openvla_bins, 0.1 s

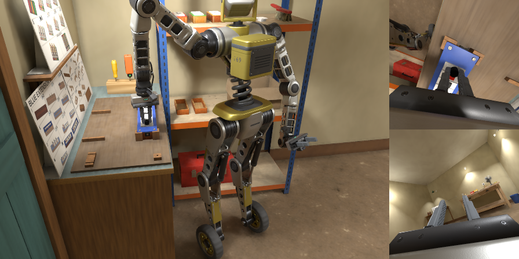R 548 57 1427, 29 -5 -95, -86 41 -29, 40. L -211 -42 1324, 0 88 47, -93 17 -31, 19. Base. Camera 1504, -1 -88 -47

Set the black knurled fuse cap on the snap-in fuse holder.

128 128 128 128 128 128 93 128 128 128 128 162 146 0 128 128 128
